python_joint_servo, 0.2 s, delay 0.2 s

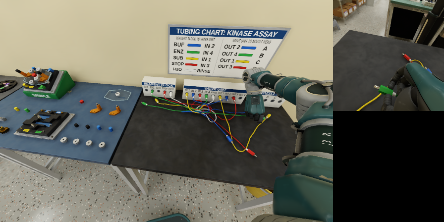R joints 98 56 -128 49 -74 110 28, 433 -559 49, -17 -39 -91, -85 52 -7, 1, tips 18 35 106, 19 58 106, 6 45 62, -10 43 56, -22 42 50. Torso joints 660. Base. Head -12 46. Camera 132 -21 532, 68 -14 -72, -20 -98 0
arm.servo_j([1.717, 0.970, -2.232, 0.848, -1.284, 1.914, 0.489])
arm.gripper.move(0.001)
arm.move_thumb(0.018, 0.035, 0.106)
arm.move_index(0.019, 0.058, 0.106)
arm.move_middle(0.006, 0.045, 0.062)
arm.move_ring(-0.010, 0.043, 0.056)
arm.move_little(-0.022, 0.042, 0.050)
torso.move(0.660)
base.move(0.000, 0.000, 0.000)
head.move(-0.202, 0.804)

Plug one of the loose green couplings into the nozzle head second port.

arm.servo_j([1.721, 0.986, -2.236, 0.843, -1.296, 1.914, 0.467])
arm.gripper.move(0.000)
arm.move_thumb(0.021, 0.049, 0.098)
arm.move_index(0.022, 0.045, 0.098)
arm.move_ring(-0.011, 0.043, 0.055)
arm.move_little(-0.022, 0.041, 0.051)
